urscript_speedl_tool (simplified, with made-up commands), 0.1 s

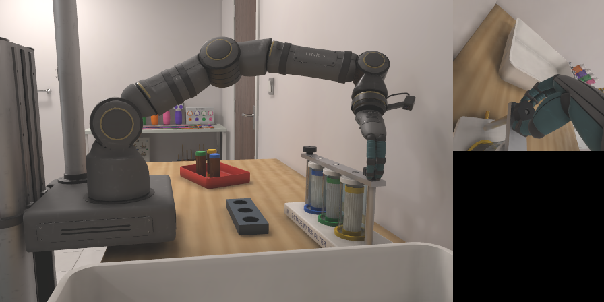R 272 147 667, 0 100 0, -33 0 -94, 27, tips 11 18 104, 20 58 105, 5 58 105. Base. Camera 328, 0 16 99, 100 0 0

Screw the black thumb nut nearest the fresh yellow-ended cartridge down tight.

speedl(in_tool([0.000, 0.000, 0.000, 0.00, 0.00, 0.00]), a=5)
rq_move(216)
set_thumb([-0.005, -0.019, 0.020])
set_index([0.000, 0.000, 0.000])
set_middle([-0.003, 0.019, 0.010])
set_base([0.000, 0.000, 0.00])
